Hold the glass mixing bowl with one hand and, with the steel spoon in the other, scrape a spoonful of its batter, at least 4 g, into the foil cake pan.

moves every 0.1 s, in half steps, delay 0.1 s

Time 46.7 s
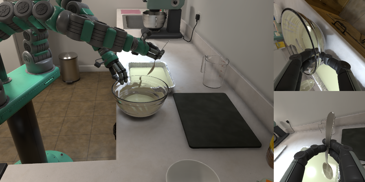C531 R528593499578539549537534413000t500509633i512517647m488517647e415552479 L486625483551574456455566560001t500508644i512491647m488491646e410535542

R489488412515546527500i500494498m500492498
R483506403514544519500i500492497m500490497
R481518402513542517500i500490496m500488495e481490502
R481520402511542515500e485496503
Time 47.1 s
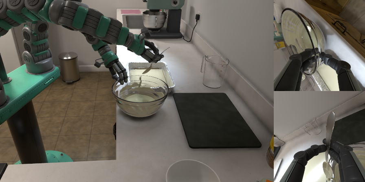C531 R526591479582550529502548412000t500510633i512517647m488517648e410543479 L486625483551574456455566560001t500508644i512491647m488491646e410535542

R479528404510544512500e489500506
R475542411512544513500
R473560429512544513500i500498500m500499499
R472574447512542511500i500498500m500499499
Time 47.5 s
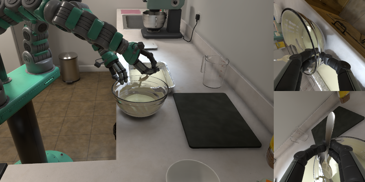C531 R521598459583556507471554421000t500509633i512515646m488515647e408543479 L486625483551574456455566560001t500508644i512491647m488491646e410535543

R473580464513536509500i500497500m500498499
R477578473511532506500i500494499m500494498
R483572484509524508500i500492498m500490497
R488568487506516509500i500490497m500488496e514532513
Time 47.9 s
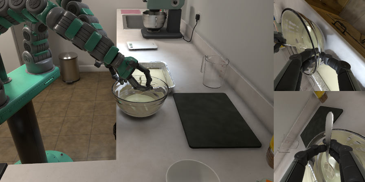C531 R516613452580560493450558436000t500510633i512517648m488518647e408547483 L486625483551574456455566560001t500508644i512491647m488491646e410535542

R495556493504510509500e515530505
R499542496502506509500
R501530496503504507500i500499498m500497499
R500522498501502504500i500498498m500496499
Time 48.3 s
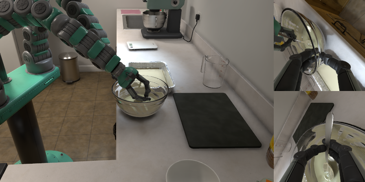C531 R515624450576565489443557441000t500509633i512515647m488516647e411552484 L486625483551574456455566560001t500508644i512491647m488491646e410535542

R498514500i500497497m500494498
R498506500i500494496m500492497
Ri500492496m500489496
Ri500490497m500487495
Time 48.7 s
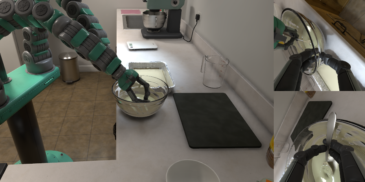C531 R515626450575566489442556441000t500510633i512517646m488517647e412553484 L486625483551574456455566560001t500508644i512491647m488491646e410535542

hold
hold
Rt500488509i500511500m500511500
Rt500478514i500513501m500513501
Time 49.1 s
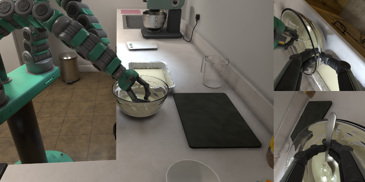C531 R515626450575566489442556441000t500509633i512515646m488515647e412553484 L486625483551574456455566560001t500508644i512491647m488491646e410535542

Rt500484507i500514501m500514501
Rt500497500i500515501m500515501
Rt500508496i500515500m500514500
Rt500512494i500515500m500513500
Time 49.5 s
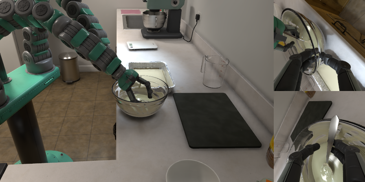C531 R515626450575566489442556441020t500495643i512532647m488532648e412553484 L486625483551574456455566560001t500508644i512491647m488491646e410535542

Rm500510499
hold
Rt500503498
hold
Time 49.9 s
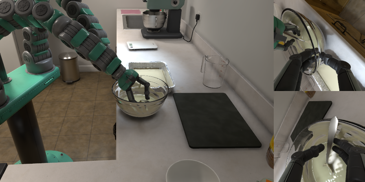C531 R515626450575566489442556441022t500505637i512544647m488543647e412553484 L486625483551574456455566560001t500508644i512491647m488491646e410535542

hold
hold
R494500501507506497500
R487502503512512492500
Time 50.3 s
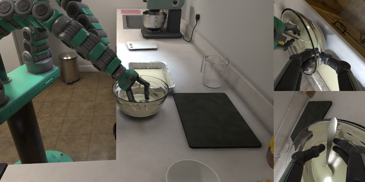C531 R515626450575566489442557442021t500506636i512544647m488544647e412553484 L486625483551574456455566560001t500508644i512491647m488491646e410535542

R483502503512514490500
R485502501510512492500
R490502498505508495500
hold
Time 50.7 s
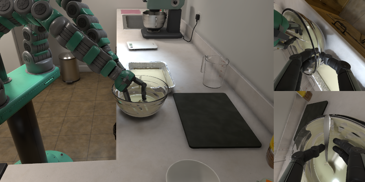C531 R512627450578562487441565453021t500506636i512544647m488544647e410553487 L486625483551574456455566560001t500508644i512490647m488491646e410535542

Rt500499502
R502500500t500497503
Rt500496504
Rt500499501
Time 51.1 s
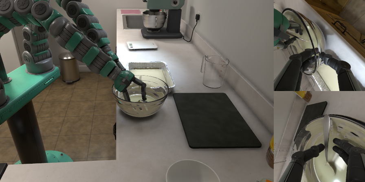C531 R512627450578562487441565453024t500503639i512544647m488544647e410553487 L486625483551574456455566560001t500508644i512491647m488491646e410535542

Rt500502498
Rt500503497
hold
hold
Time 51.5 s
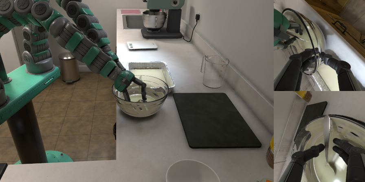C531 R512627450578562487441565453022t500505638i512544647m488544647e410553487 L486625483551574456455566560001t500508644i512490647m488491646e410535542

Rt500501499
R498500502
R491498502500502502500
R489498504501504504500
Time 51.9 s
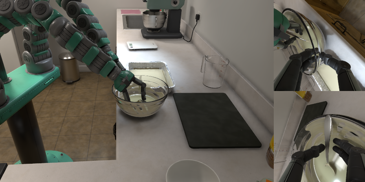C531 R512627450578562487440565453021t500506637i512544647m488544647e410553487 L486625483551574456455566560001t500508644i512490647m488491646e410535542

R491498502
hold
hold
R493502503500504500500
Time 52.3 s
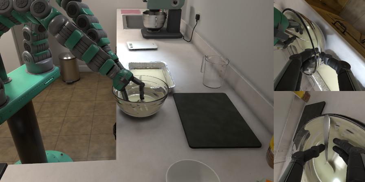C531 R510626450576563486439564454021t500506637i512544647m488544647e409551488 L486625483551574456455566560001t500508644i512490647m488491646e410535542

R487502503502508500500
R489502504502508502500
R496502501500504502500 Li500526484
hold
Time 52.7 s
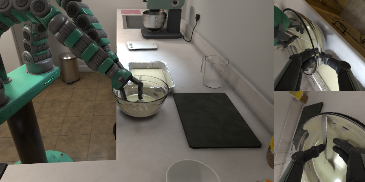C531 R508626451575564483436564457021t500506637i512544647m488544647e408550490 L486625483551574456455566560001t500508644i512490647m488491646e410535542

hold
Ri500492500m500490500
Ri500486501m500486501
Rm500487501
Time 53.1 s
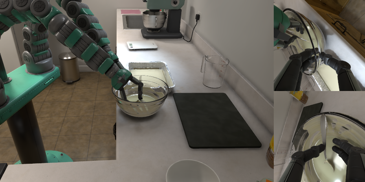C531 R508627451575564483436564457017t500506637i512541647m488540647e408551490 L486625483551574456455566560001t500508644i512490647m488491646e410535542

Ri500487500m500487500
Ri500487500m500487500
Ri500487499m500487499
Ri500489499m500490499
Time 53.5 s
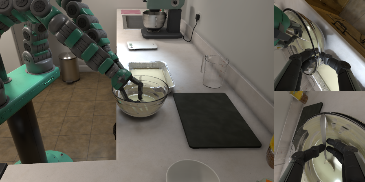C531 R508627451575564483436564457001t500506636i512525648m488524648e408551490 L486625483551574456455566560001t500508644i512491647m488491646e410535542

Rm500490498
Ri500494499m500486497
Rt500502499i500493499m500485496
R500500500t500504497i500491498m500484495
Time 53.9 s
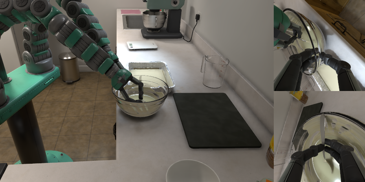C531 R508627451575564483436564457000t500504638i512518647m488518648e408551490 L486625483551574456455566560001t500508644i512491647m488491646e410535542

Rt500506496i500491498m500484494
Rt500508495i500491497
R500496502503494496500
R501492504506490493500
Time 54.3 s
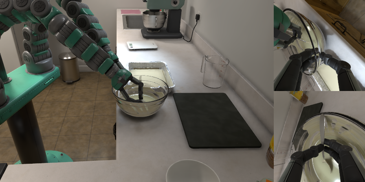C531 R509626451576563484437565456000t500504637i512516647m488517648e408551489 L486625483551574456455566560001t500508644i512490647m488491646e410535542

R503490505510484490500
R507490504515480489500
R512482500526482493500
R513472498537490499500e505476417
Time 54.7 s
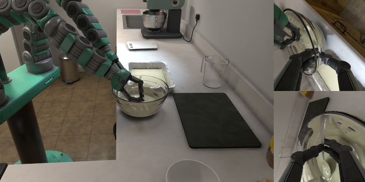C531 R510624452581559497447572455000t500504637i512516647m488517648e408552486 L486625483551574457455566560001t500508644i512490647m488491646e410535542

R513466495546494505500e506474407
R517460489549496508500e507480404
R520450490545496509500
R524446503539494510500
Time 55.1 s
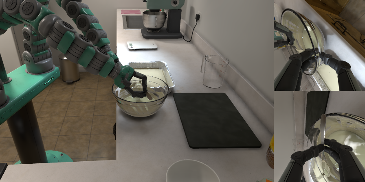C531 R513617452579559519445581478000t500504637i512516647m488517648e409547469 L486625483551574456455566560001t500508644i512490647m488491646e410535542

R529460530523488507500
R532478564508478502500
R537490587496472497500
R545492601493468494500
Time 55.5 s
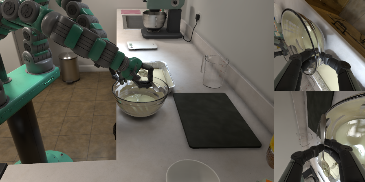C531 R519609461573559535444581482000t500504637i512516647m488516648e412547459 L486625483551574457455566560001t500508644i512490647m488491646e410535542

R555496603486464491500
R563492601477462483500e547552499
R554490586469462471500e531552506
R534486572467464461500t500502499i500500499m500500499
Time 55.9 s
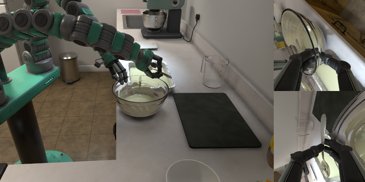C531 R532608485568558545462580453000t500504637i512516647m488516648e423557461 L486625483551574457455566560001t500508644i512491647m488491646e410535542

R513486556468468455500t500503499i500500498m500500497e488526530
R498490540469472453500t500503500i500499497m500500497e476520538
R490490529471474453500t500503502i500497497m500496497e473514542
R488490528470474455500t500501502i500494497m500491496e481508543
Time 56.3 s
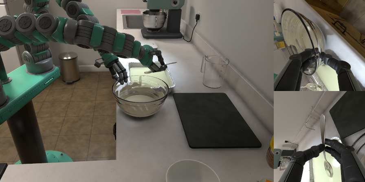C531 R533605494574548548496574433000t500506637i512519646m488521647e420560467 L486625483551574457455566560001t500508644i512491647m488491646e410535542

R492488529472476458500t500499503i500491498m500486496e488506540
R492488529472476458500e493506535
R492486529473476460500e496504528
R491488525473478462500e500502520
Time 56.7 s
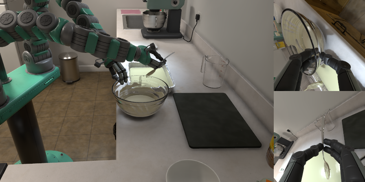C531 R531603500578533553533552421000t500502642i512517646m488517646e417562476 L486625483551574457455566560001t500508644i512491647m488491646e410535542

R492488529475478462500e503500515
R493492525477480465500e507498507
R495494515484486476500e506498501
hold
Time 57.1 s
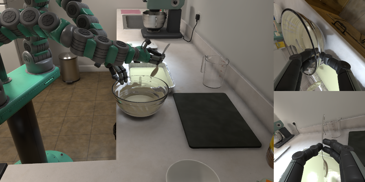C531 R529600505577523559553529420000t500501643i512517646m488516646e418562478 L486625483551574456455566560001t500508644i512491647m488491646e410535542

R500500502
hold
hold
hold
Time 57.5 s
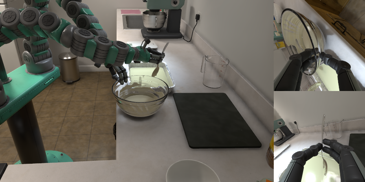C531 R529600506577523560554528420000t500500643i512516646m488515645e418562478 L486625483551574457455566560001t500508644i512491647m488491646e410535542

hold
Ri500502501m500504502
hold
hold
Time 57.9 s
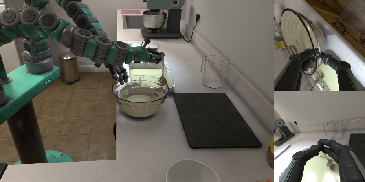C531 R529600506577523560554528420000t500503642i512514646m488513645e418562478 L486625483551574457455566560001t500508644i512491647m488491646e410535542

Rm500502501
hold
hold
hold
